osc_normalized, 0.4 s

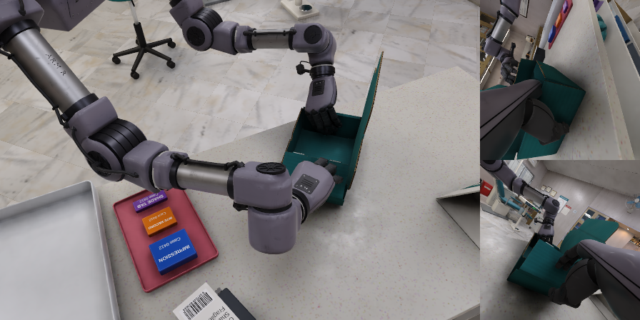R 606 -204 862, 11 43 -90, 23 87 44, 44, tips 16 25 124, 24 81 128, 5 87 125, -15 91 122, -37 90 109. L 609 69 780, 47 -16 -87, 22 97 -6, 3, tips 15 -33 124, 21 -53 125, 5 -51 125, -11 -49 121, -28 -49 109. Base. Camera 650 -668 1487, -25 61 -75, 95 31 -6

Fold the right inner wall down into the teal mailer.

[0.017, 0.212, -0.025, -0.026, 0.009, 0.161, -0.29, 0.001, 0.009, 0.001, 0.003, -0.007, -0.011, 0.000, 0.004, 0.002, -0.002, 0.010, 0.000, -0.001, -0.001, 0.002, 0.000, 0.000, 0.000, 0.000, 0.000, 0.000, 1.00, 0.000, 0.000, 0.000, 0.000, 0.000, 0.000, 0.000, 0.000, 0.000, 0.000, 0.000, 0.000, 0.000, 0.000, 0.000, 0.000, 0.000, 0.000]
